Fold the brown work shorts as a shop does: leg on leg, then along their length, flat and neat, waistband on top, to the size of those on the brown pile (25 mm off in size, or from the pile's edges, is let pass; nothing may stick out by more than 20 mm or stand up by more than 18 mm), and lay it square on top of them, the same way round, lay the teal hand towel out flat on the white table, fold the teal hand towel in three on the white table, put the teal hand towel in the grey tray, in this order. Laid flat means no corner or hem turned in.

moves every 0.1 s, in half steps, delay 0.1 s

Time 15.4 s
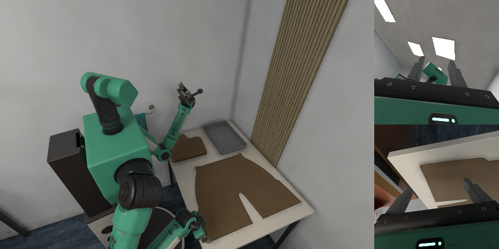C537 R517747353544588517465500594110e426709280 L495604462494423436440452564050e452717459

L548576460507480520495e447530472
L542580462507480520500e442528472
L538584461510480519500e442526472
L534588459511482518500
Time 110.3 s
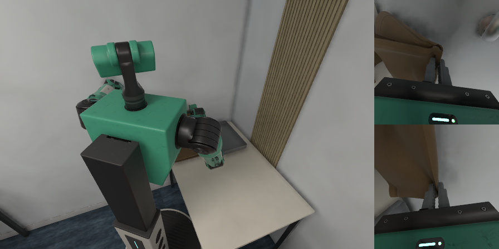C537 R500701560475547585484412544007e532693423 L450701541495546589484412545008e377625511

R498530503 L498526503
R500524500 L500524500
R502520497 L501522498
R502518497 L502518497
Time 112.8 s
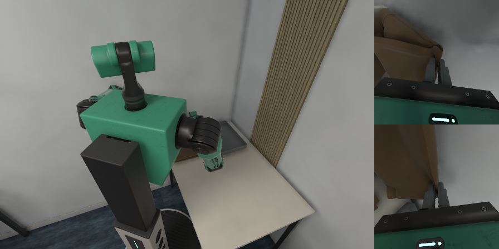C537 R501716558475547584484412544007e531695419 L451715539495546589484412545008e381635509

R515506456 L515506456
R516504451e524510461 L517504452e527518497
R518504448 L518504448e530518496
R518504448 L518504448e528520495
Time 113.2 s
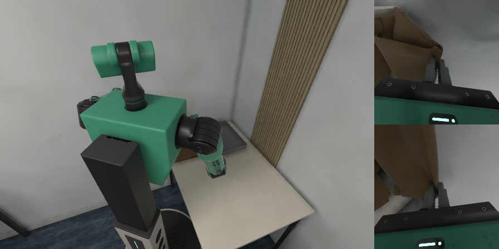C537 R504718549475547585483412544007e535698410 L454717530495546589484412545008e385639508

R517506452 L518508451
R514508458 L515510456
R513508461 L514510459
R512508466 L511510465
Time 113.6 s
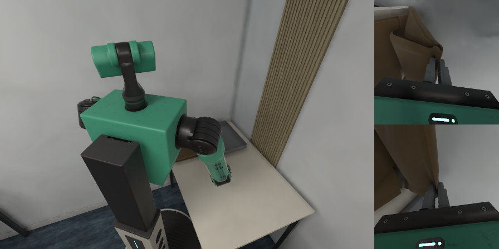C537 R508720538475547585484412544007e539700400 L458718520495546589484412545008e391644507

R508504477 L506506476
hold
hold
hold
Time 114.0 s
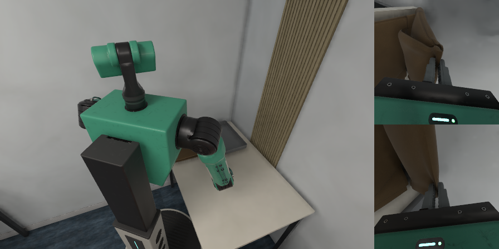C537 R510721534475547585484412544007e541701395 L460720515495546589484412545008e393647505

hold
hold
hold
R504504489 L503504490
R507510479 L506512481
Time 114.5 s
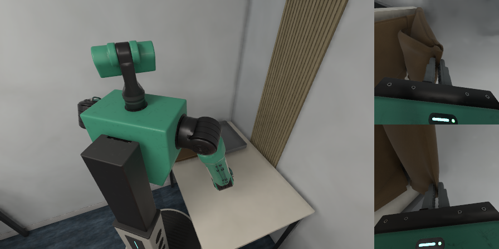C537 R510721534475547585484412544007e541701395 L460720515495546589484412545008e393647505

R510514474 L508516473
R508516473 L509518471e521518491
R509518471 L510520469e524520490
R510520469 L510524469e523524488
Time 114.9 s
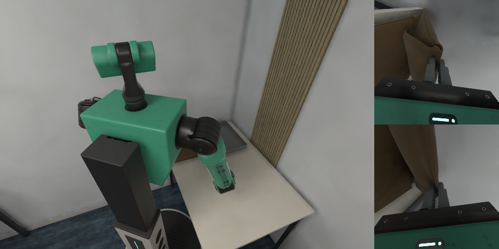C537 R512725529475547585484412544007e542702390 L462724511495546589484412545008e397651504

R511524467 L511526467
R510526466 L510528466
R510530466 L510532466
R511532467 L510536466
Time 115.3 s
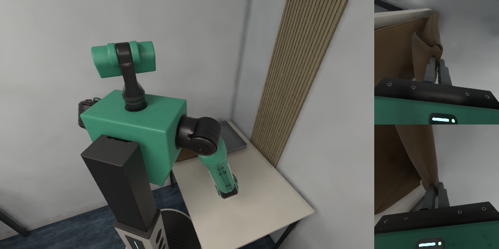C537 R514730522475547585484412544007e545702384 L464730504495546589484412544007e401657500

R511534467 L511536467
R511536467 L510536469
R509534471 L508534470e522526478
R508534473 L507534472e522524478
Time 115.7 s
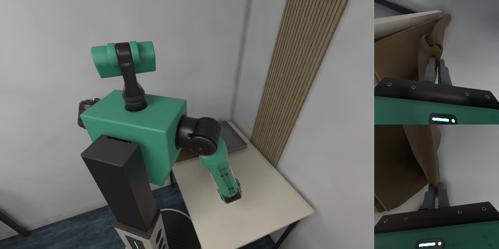C537 R517738516475547585484412544007e547701378 L467738497495546589484412544007e406664495

R507532474 L507534474e519524478
R506530476 L506532476
R505528478 L505530478
R506528481 L505526482
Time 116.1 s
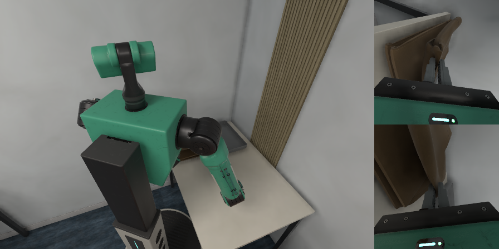C537 R519745510475547585484412544007e549700374 L468746492495546589484412544007e410670490

R505524482 L504524484
R503518486 L503520486
R502512492
R499502497 L498502495
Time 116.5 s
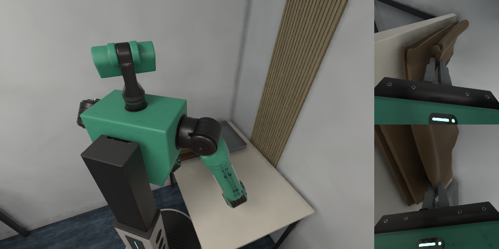C537 R520751507475547585484412544007e551700372 L470751489495545589484412544007e412674486

hold
L498498499
hold
hold
L498500499
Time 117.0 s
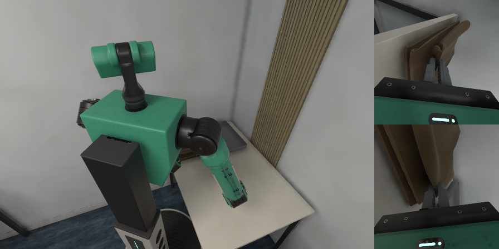C537 R520752507475547585484412544007e551699372 L470752488495546589484412544007e412674486

R498498499
hold
L498498499
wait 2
R500500496 L500502496
R502504492 L502504492
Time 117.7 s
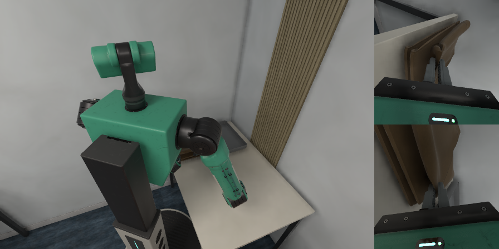C537 R520752507475547585484412544007e551700372 L470752488495546589484412544007e412674486

R504508489 L503506490
R504508489 L504508489
R504508489 L504510489
R504508489 L503508490
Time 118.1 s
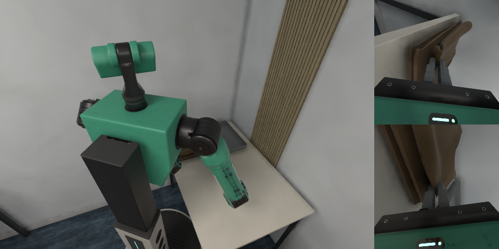C537 R521754505475547585484412544007e553699372 L471754487495546589484412544007e413676484

R503506490 L503506490
R502506492 L502506492
R501506494 L501506494
R501504494 L501504494
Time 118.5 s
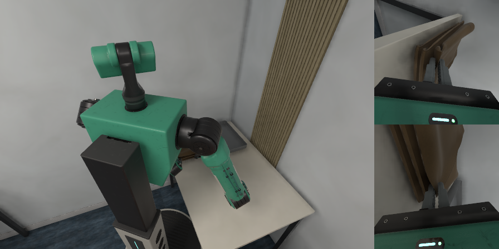C537 R522756504475547585484412544007e554698371 L472756485495546589484412544007e414677482

L500502496e508498498
hold
hold
hold
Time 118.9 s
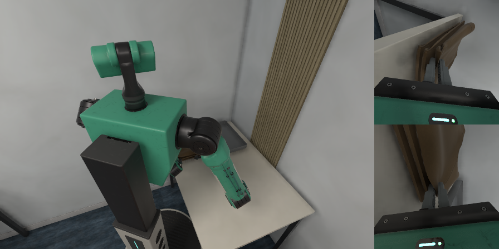C537 R522756503475547585484412544007e554698371 L472756485495545589484412544007e415677482

R500498496 L498500495
R501498494 L500500491
R502498492 L501502489
R502498492500500500505 L501502489500500500505
L498500495
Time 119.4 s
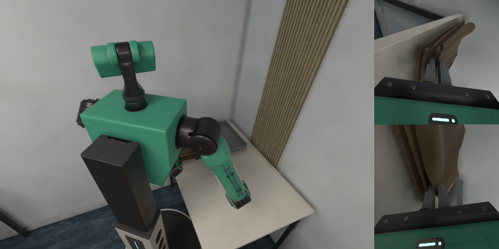C537 R522756502475547585484412544007e555698370 L472756484495545589484412544007e415678481

R498494499500500500506 L497498496498500499507
R496490503 L498496499
R496492503500500500510 L498498499497500501510
R497492501 L498496499
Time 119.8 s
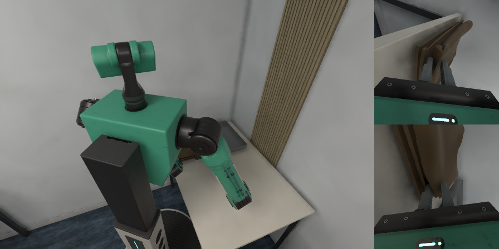C537 R523756502475547585484412544018e555698370 L472755484495544589484411543018e416677481

R498496499 L497500496
R500494491 L501500489
R505496480 L505500480
R507498474 L508502470
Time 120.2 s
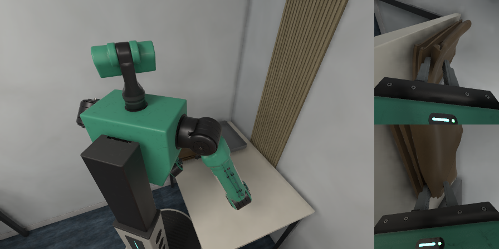C537 R523755502475547585484412544028e555698369 L473754484495545589484411543027e416677482

R508496473500500500500 L507502467498500499503
R508496473 L509502468
R507498474 L508504470
R505498478 L507504472
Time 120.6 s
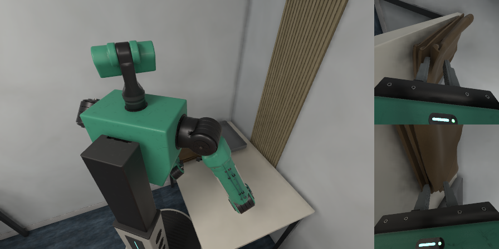C537 R525754496475547585484412544028e557696364 L475754478495544590484411543029e418679479

R505498480 L506502473497500498500
R504496481495500497500 L504500477490500497500e503498502
R503490486489500496500 L504496481487500495500
R502486488489500496500 L502488485487500495500
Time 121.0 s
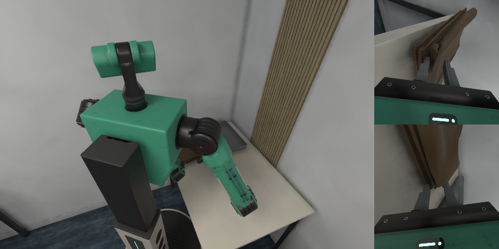C537 R526754491475548584483413545028e558695360 L476754473495546588483412545029e420680477

R501482489489500496500 L501482489487500495500
R500478491489500496500 L502478492489502496500
R500478491489500496500 L501478494489500496500
R498478495490500497500 L500478496491500495500
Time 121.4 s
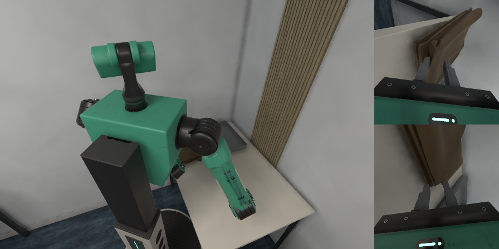C537 R527751489477557579481418553028e556696357 L477751471497555584481418553030e417678480

R499480497493500496500 L499482497493500496500
R498488499 L499488497
hold
hold
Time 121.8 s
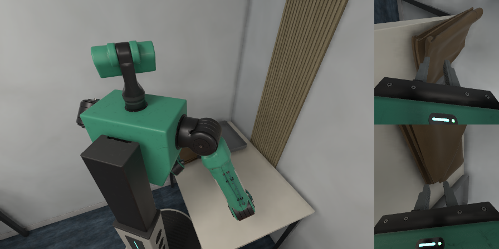C537 R528747488478561576479421558028e555696356 L477747470498560580479421558030e415677482

hold
hold
L496500500
L496502500
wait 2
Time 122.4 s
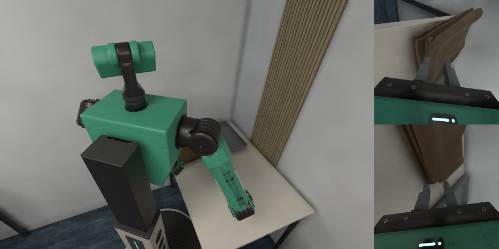C537 R528747488478561576479421558028e555696356 L477748470498559580479421558030e415677482

hold
R500504496495500497493 L504504489495500497492
R499510493489500496482 L512510479489500496481
R499514493487500495500 L514514476487500495500
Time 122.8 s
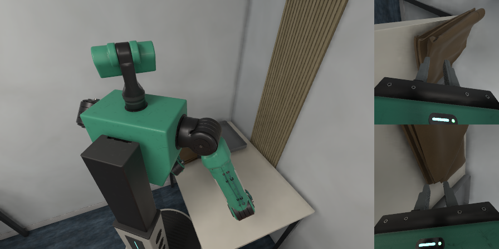C537 R528748488479564574478423560018e555696356 L478749469499562579478423560017e415677482

R501518494485500494490 L513518477485500494489
R500522496483500493500e500504521 L511520481483500493500e498502499
R497522496483500493500 L506522485483500493500
R498526499485500494500 L503526490485500494500
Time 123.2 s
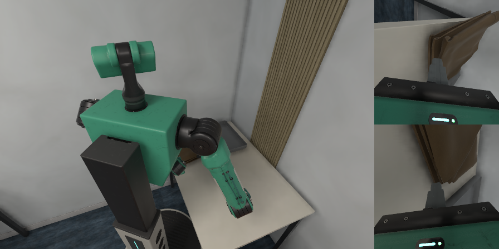C537 R528753487482573566475431568000e554697359 L481753464502570571475432568000e415679480

R497528501489500496500 L500530496489500496500
R497528501489500496500 L499530497489500496500
R498526503489500496500 L499528497490500494500
R496522503493500496500 L498522499493500496500
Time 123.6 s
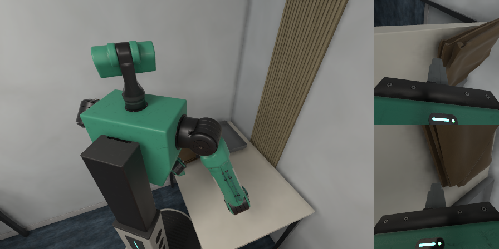C537 R528759487484579559473439574000e552698364 L482760463504577564472439574000e412680480

R495518504497500498500 L497518501495502497500
R496514503497500498500 L497514501
R498510503 L496512503498500499500
R498508503 L496508503
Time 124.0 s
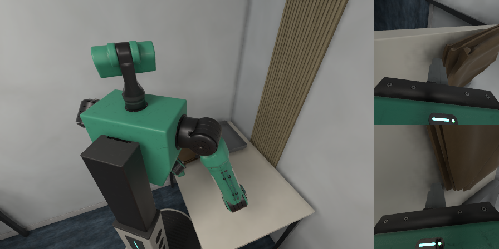C537 R527763488485581556472442576000e550700367 L481764464506579561472442577000e410681479

R496504503 L496504503
R497500501 L497502501
hold
R498498499
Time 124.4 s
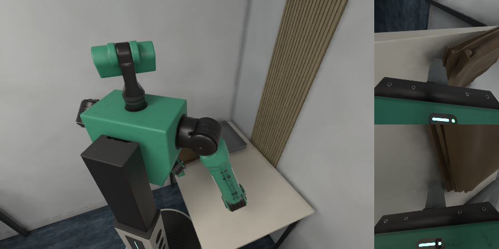C537 R527765489485582556472442577000e550700368 L481765464505579561472442577000e410681479

hold
R498498499498500499500
hold
R498498499500500500500
L500496500
hold
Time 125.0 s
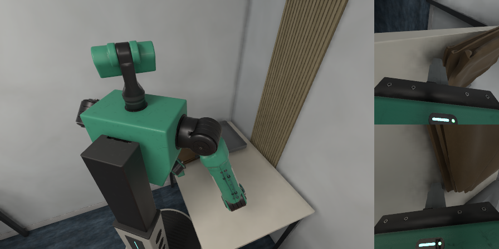C537 R527765489485582556472443577000e550700368 L481765464505579561472442577000e410681479

hold
hold
R496498503 L497500501
R495498504 L495500504e501492507
R496498507 L494498510
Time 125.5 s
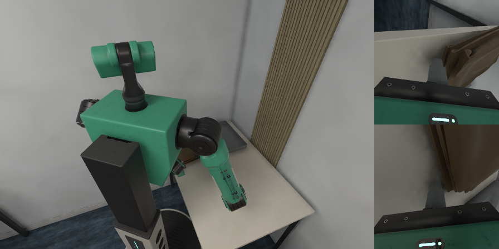C537 R527765489485582556472443577000e550700369 L481765465505579561472442577000e410681479

R496498507 L494498510
R496498507 L493498512
R497498505 L493498512
R497498505 L494498515
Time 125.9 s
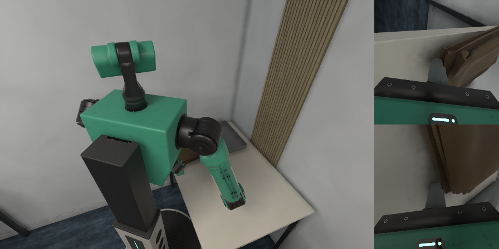C537 R526765491485582556472443577000e549700370 L480765467505579561472443577000e409680481

R495498504 L493498517500500500500
R495498504 L493498517
R495498504 L493498517
R497498505 L493498517
